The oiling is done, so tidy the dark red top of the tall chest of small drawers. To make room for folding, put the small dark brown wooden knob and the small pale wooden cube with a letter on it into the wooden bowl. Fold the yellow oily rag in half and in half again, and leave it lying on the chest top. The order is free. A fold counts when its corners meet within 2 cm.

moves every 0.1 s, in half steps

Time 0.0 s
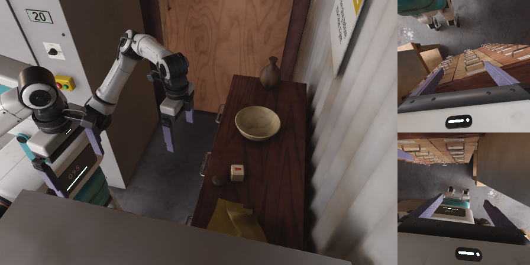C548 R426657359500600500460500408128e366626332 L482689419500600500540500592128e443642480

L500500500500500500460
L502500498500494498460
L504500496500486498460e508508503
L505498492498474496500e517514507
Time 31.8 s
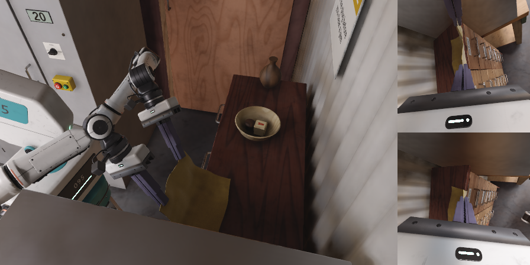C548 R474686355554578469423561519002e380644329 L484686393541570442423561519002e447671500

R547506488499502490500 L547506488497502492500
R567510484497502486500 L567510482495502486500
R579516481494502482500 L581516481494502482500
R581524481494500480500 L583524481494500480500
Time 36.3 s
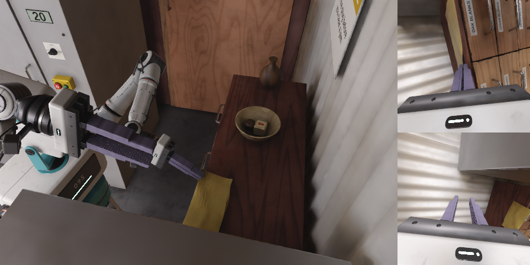C548 R478609335593529477471596507036e373644320 L499709391584537460467593516002e452670492

Le516520501
Le530540501
Le534546499
Le532546497
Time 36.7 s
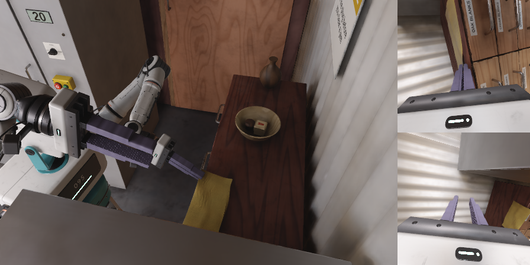C548 R478609335593529477471596507036e373643320 L499709391584537460467593516002e457677492

Le530546495
Le528546494
Le527546492
R500500500 Le525546490
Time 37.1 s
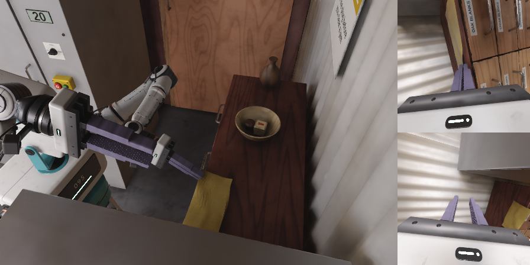C548 R478609335593529477471596507036e373643320 L499709391584537460467593516002e463686491

Le525548488
Le523546488
hold
hold
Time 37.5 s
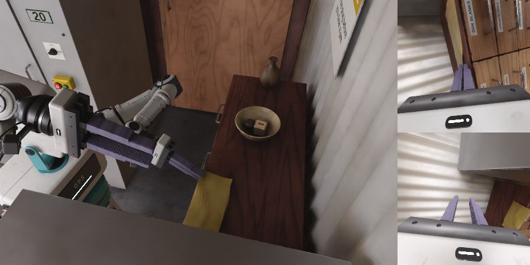C548 R478609335593529477471596507036e373643320 L499709391584537460467593515002e467695489

hold
L500488498517500490500
L500474496532502479500
L499462492544502470500
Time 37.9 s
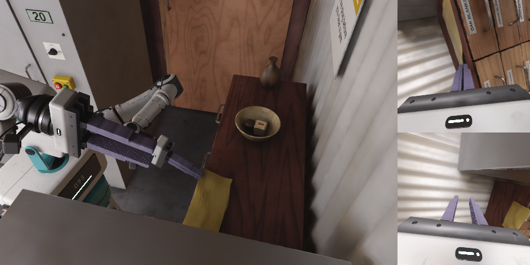C548 R478609335593529477471596507036e373643320 L499706391586535464474593527002e468691485

L497456488549504466500
L494454480557508461500
L492454473563512459500
L489454463569516458500
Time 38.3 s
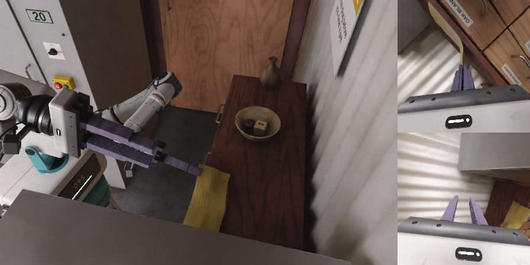C548 R478609334593529477471596507036e373643320 L498697387593522471502577564002e468681475

L486458455573520460500
L483466445579520463500
L481474439585516467500
L480484433590510470500
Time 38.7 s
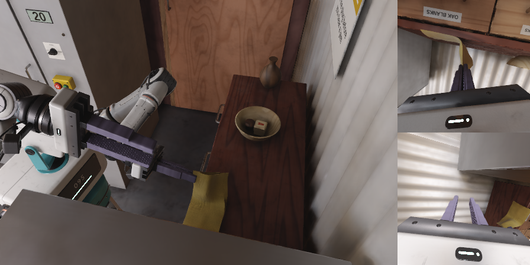C548 R478609335593529477471596507036e373643320 L494689376594514468528524593002e463669464

L480494431590506472500
L480506433590508474500
L481516437590514476500
L483526443587522485500
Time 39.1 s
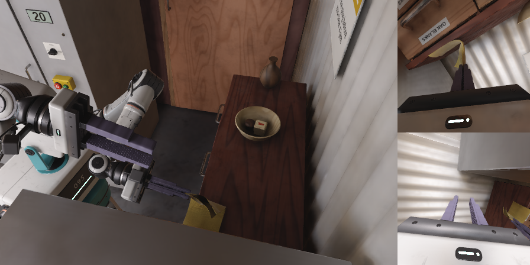C548 R478609334593529477471596507036e373643320 L490690361595515472532455584002e454659447

L484534451586528495500
L487538461583528503500
L491540469579524507500
L494542476573520512500
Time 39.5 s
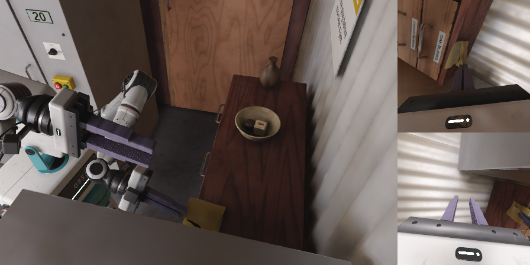C548 R478609335593529477471596507036e373643320 L487698352589533469543417535002e450656442

L495540484567514514500
L495536490559510513500
L498528496549506510516
L500518498529504506500
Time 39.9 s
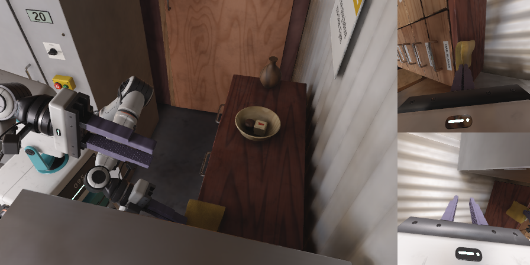C548 R478609334593529477471596507036e373643320 L486705350583553481552415493002e448657434

hold
hold
L498498502
L488498501
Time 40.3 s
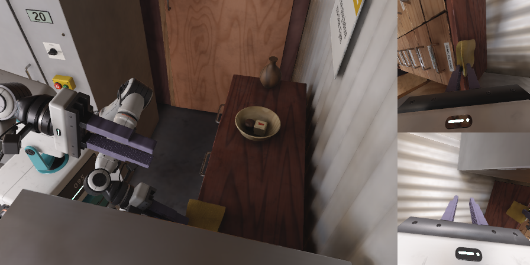C548 R478609335593529477471596507036e373643320 L486706350582554483553416489018e448657433

L474498502498498500500
L460494503496496504500
L454488504487490509500
L464472503465476519500
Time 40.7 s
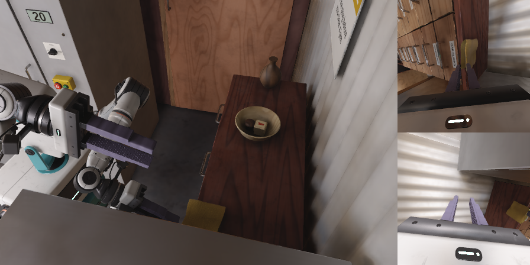C548 R478609334593529477471596507036e373643320 L480705350581556483555417492018e446655433

L482456504444460529500
L498458504430448530500
L508470505426442528504
L513480507426438526500e503498514
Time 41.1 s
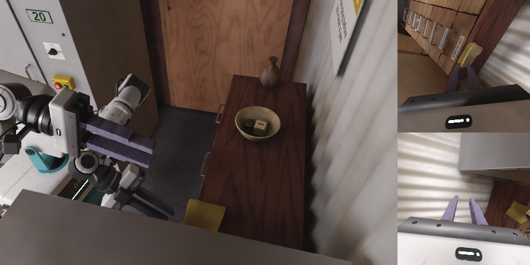C548 R478609335593529477471596507036e373643320 L477697351574565482563442552018e447655436

L519486508428434526500e501498512
L521492508428432524500
L523496508430430522500
L525498508430428522500
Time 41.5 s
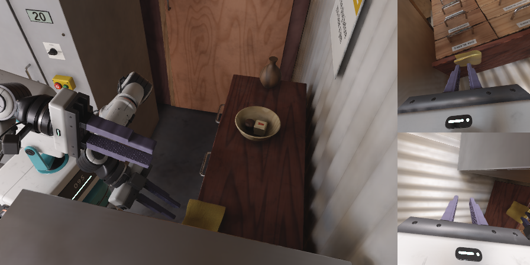C548 R478609335593529477471596507036e373644320 L481695353570569483530494595022e448655438

L525498508430428524500
L525500508432428524500
L525500508432428522500
L525500508434426522500
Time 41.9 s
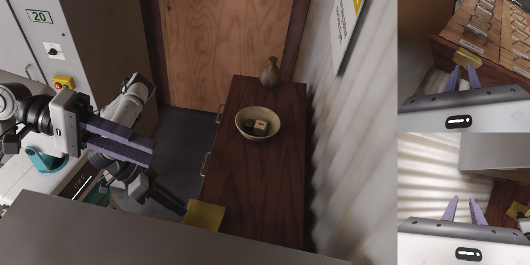C548 R478609335593529477471596507036e373644320 L487694355567573483474543586022e450657440

L525498510436426522500
L523500508440430521500e503500506
L519500506445436519500
L512498505461454513500
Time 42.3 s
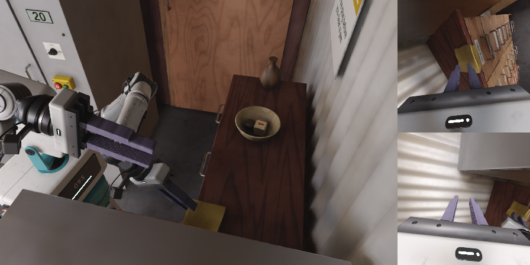C548 R478609335593529477471596507036e373644320 L492694357563576484432564535022e451657441

L508500503477472508500
L504500502490486503500
hold
L500500500500500500500
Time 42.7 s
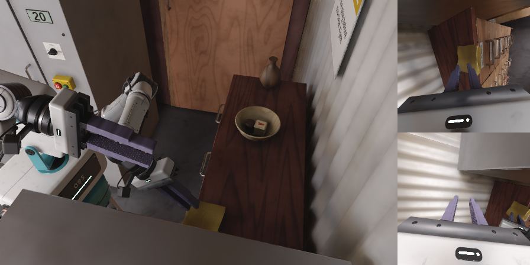C548 R478609335593529477471596507036e373644320 L493694357562577485426564518022e451657441

hold
hold
L505506494500500498500
L511514485
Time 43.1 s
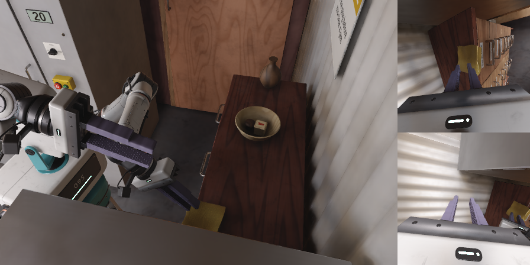C548 R478609335593529477471596507036e373644320 L493695357563576484426565518022e451658441

L518526474500500496500
L523534468
L520536474498500496500
L515534483
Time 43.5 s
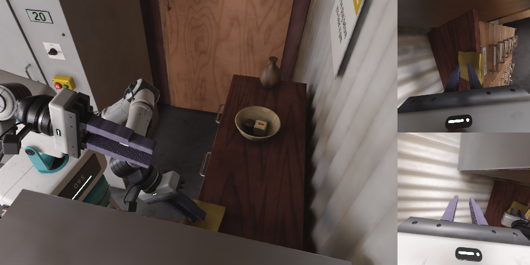C548 R478609334593529477471596507036e373644320 L497701351564575484427566518022e453661436

L507530493
L506522497
L512514497
L520506496
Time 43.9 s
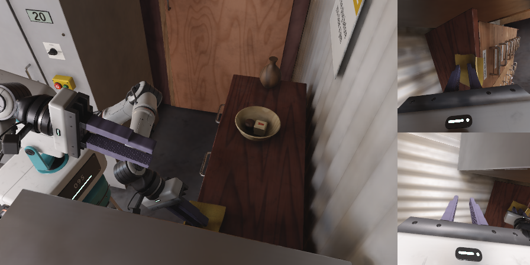C548 R478609335593529477471596507036e373643320 L499706350565574483428567517022e455662436

L534506493
L543506490502500500500
L539506491
L530506493
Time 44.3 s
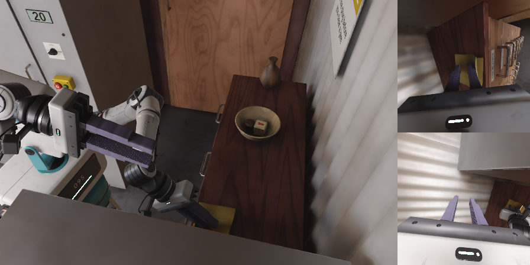C548 R478609335593529477471596507036e373644320 L505706348565574484428567518022e456665433

L518506496
hold
hold
hold
R502500500500500500540 L500496500
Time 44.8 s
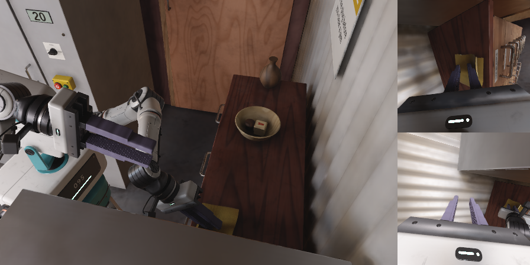C548 R478609335593529477472596507036e373644320 L508706347565574484428567518022e456665432

R502500500500500500540 L498482500
R502500500500500500540 L490460503
R500500500500500500540 L479440508500500500540
R498500500500500500524 L455440518500500502540
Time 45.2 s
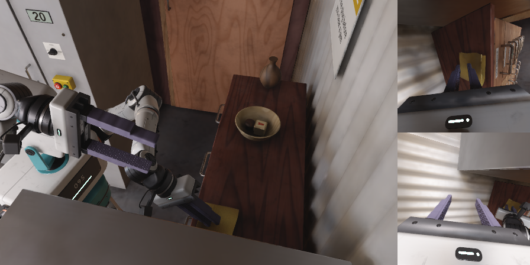C548 R478609334593529477471596507075e373644320 L507700348565574484428567518022e454663432

L436452528500500504540
L432462530500500504540
L438472527500500504538e476472526
L456482520e481478518
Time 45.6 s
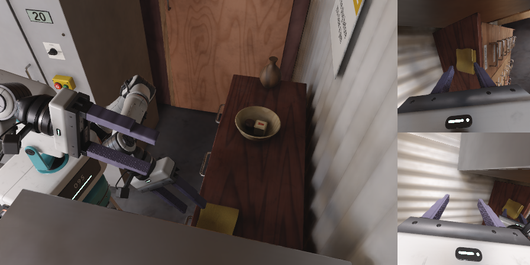C548 R478609335593529477471596507089e373644320 L492689354563576484426565518062e449656438

L473488512
L486496505502500502500
hold
hold
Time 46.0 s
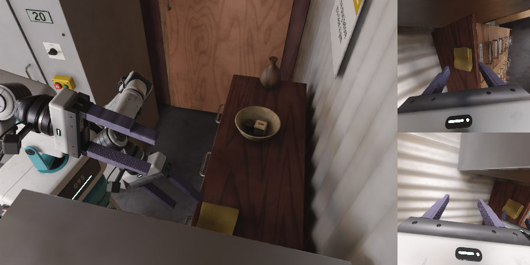C548 R478609335593529477471596507089e373643320 L488688356562577484426564519090e448655439

hold
hold
hold
hold
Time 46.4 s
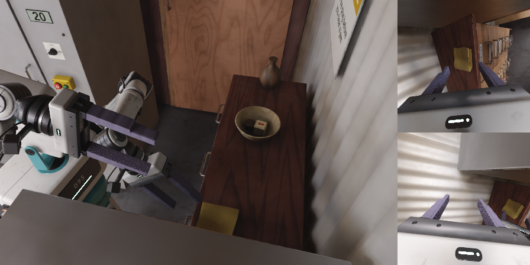C548 R478609334593529477471596507089e373643320 L489688356562577485426564519090e448655439

hold
hold
hold
hold
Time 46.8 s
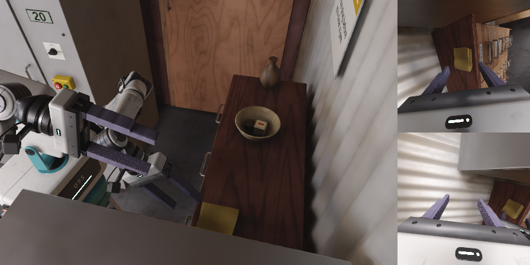C548 R478609335593529477471596507089e373643320 L489688356562577485426564519090e448655439

hold
hold
hold
hold
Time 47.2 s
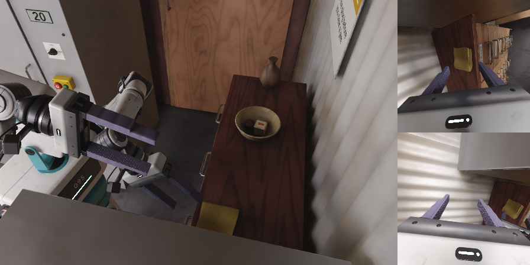C548 R478609335593529477471596507089e373643320 L489688356562577485426564519090e448655439

done
